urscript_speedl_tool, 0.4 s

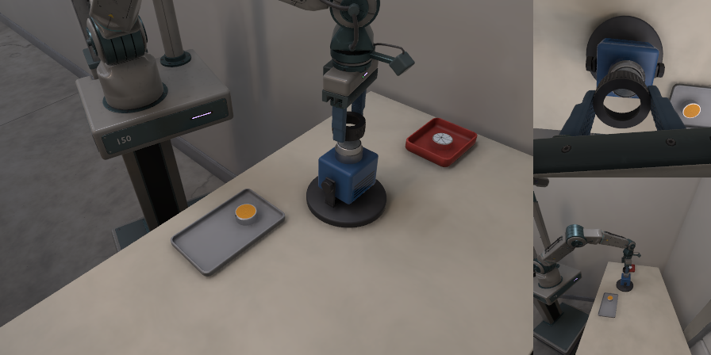R 114 462 660, 0 100 -1, -58 0 -81, 57. Camera 637, -5 66 75, 100 7 0

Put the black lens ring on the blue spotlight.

speedl(in_tool([0.010, 0.015, 0.013, 0.02, 0.01, -0.03]), a=5)
rq_move(143)
